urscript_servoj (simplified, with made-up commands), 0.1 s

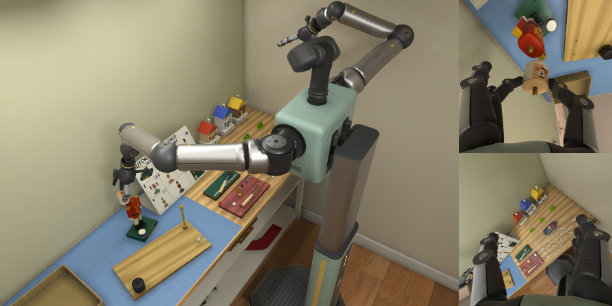R joints 49 124 -11 129 -72 20 -101, 402 -482 629, 63 -12 -77, -58 -73 -36, 126, tips 0 -75 145, 23 74 147, 0 74 147, -23 74 147. L joints 92 41 -104 61 -76 -12 81, 672 454 265, 16 28 -94, -87 49 -1, 37, tips 0 28 144, 23 -78 145, 0 -26 146, -23 -78 145. Torso joints 935. Base. Camera -367 1024 1366, 48 -60 -64, -80 -60 -4
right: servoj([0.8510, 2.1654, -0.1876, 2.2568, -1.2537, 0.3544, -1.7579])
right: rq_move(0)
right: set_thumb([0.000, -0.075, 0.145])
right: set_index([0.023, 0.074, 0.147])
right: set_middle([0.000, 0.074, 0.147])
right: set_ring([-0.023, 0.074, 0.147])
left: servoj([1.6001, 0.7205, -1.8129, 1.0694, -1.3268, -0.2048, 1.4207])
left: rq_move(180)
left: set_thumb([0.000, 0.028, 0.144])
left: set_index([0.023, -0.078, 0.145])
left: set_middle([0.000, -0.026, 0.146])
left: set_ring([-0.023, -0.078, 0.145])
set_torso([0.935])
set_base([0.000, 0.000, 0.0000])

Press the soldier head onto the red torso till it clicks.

left: servoj([1.6021, 0.7238, -1.8120, 1.0749, -1.3291, -0.2059, 1.4220])
left: rq_move(209)
left: set_thumb([0.000, -0.004, 0.131])
left: set_middle([0.000, 0.020, 0.121])
